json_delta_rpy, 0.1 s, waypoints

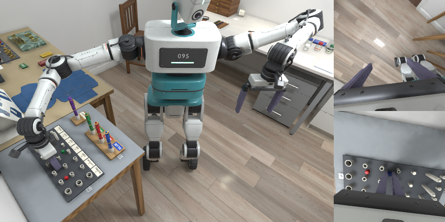R 446 -551 23, 0 0 -100, -70 -71 0, 15. L 327 295 242, 0 0 -100, 0 -100 0, 128. Base. Camera 919 -120 831, -70 6 -71, 4 100 4

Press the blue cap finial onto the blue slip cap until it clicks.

{"right": {"position": {"x": 0.0, "y": 0.0, "z": 2.0}, "rotation": {"roll": -0.2, "pitch": 0.0, "yaw": -0.6}, "grip": 0.00}, "left": {"position": {"x": 0.4, "y": -0.2, "z": 0.4}}, "base": {"forward": -0.2, "left": -0.1, "turn_left": 0.0}}
